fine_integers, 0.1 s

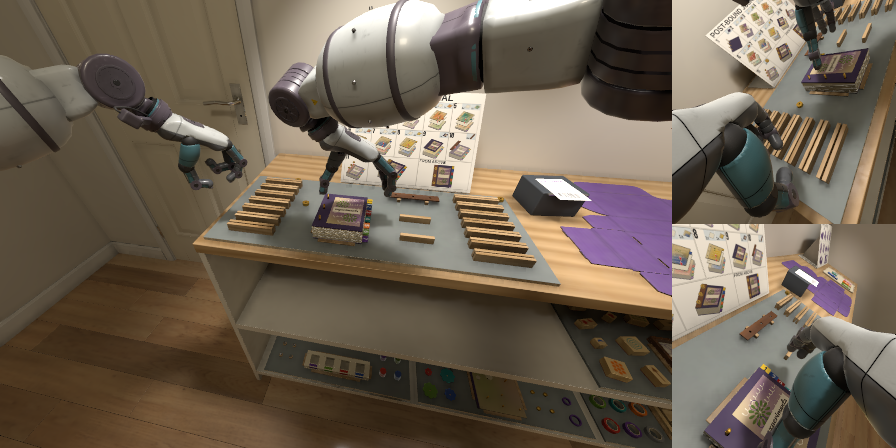R 814 69 103, 8 0 -100, 22 -98 1, 119, tips 22 -21 148, 30 137 149, 6 138 151. L 742 388 121, -1 0 -100, -77 64 0, 16, tips 24 -33 133, 26 -84 135, 8 -55 93. Base. Camera 266 16 412, 78 15 -61, 18 -98 0
81404,6863,10286,31145,3441,1272,11900,2179,-2074,14815,2988,13718,14908,577,13774,15081,74175,38842,12135,13322,-28386,7,1624,2425,-3260,13327,2557,-8382,13518,849,-5466,9253,0,0,0

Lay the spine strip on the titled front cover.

81471,6782,10282,31126,3634,1282,11894,2182,-1872,14917,2986,13571,15006,578,13522,15184,74172,38834,12132,13320,-28386,3,1614,2413,-3224,13326,2559,-8388,13514,849,-5478,9255,14,-15,1
